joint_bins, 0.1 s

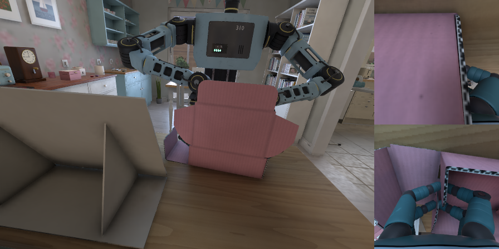R joints 63 39 -94 107 52 -74 -13, 442 -124 25, 21 -2 -98, 5 100 -1, 0, tips 19 3 123, 19 16 119, -19 7 117, -19 -7 116. L joints 42 38 -79 107 14 -59 -22, 495 72 23, 61 -20 -77, 24 97 -6, 35, tips 19 25 110, 19 -26 111, -19 -27 112, -19 25 109. Torso joints 758. Base. Camera 958 -128 323, -92 -4 -38, -7 100 5

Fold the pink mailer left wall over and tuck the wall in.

128 128 128 128 128 128 128 0 128 128 128 128 128 128 128 128 128 128 128 128 128 128 128 128 128 128 128 72 128 127 127 128 130 128 128 130 129 128 125 127 128 128 128 128
